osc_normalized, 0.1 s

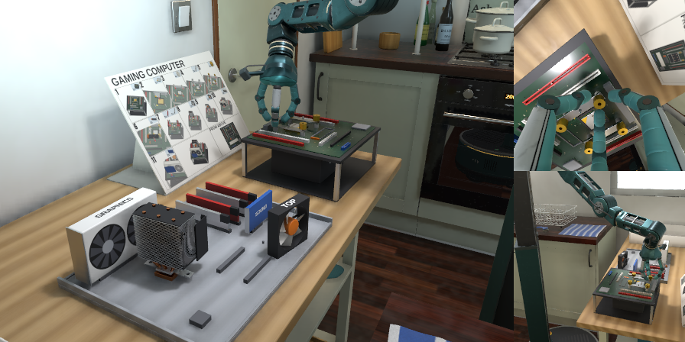R 434 -347 141, 5 -5 -100, -12 -99 5, 30, tips 0 -23 152, 21 12 152, -20 12 152. Base. Camera 487 760 488, 0 -91 -41, -100 0 0

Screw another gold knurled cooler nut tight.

[0.001, 0.004, -0.001, -0.046, 0.009, 0.323, 0.58, 0.000, 0.000, 0.000, 0.000, 0.000, 0.000, 0.000, 0.000, 0.000, 0.000, 0.000, 0.000]
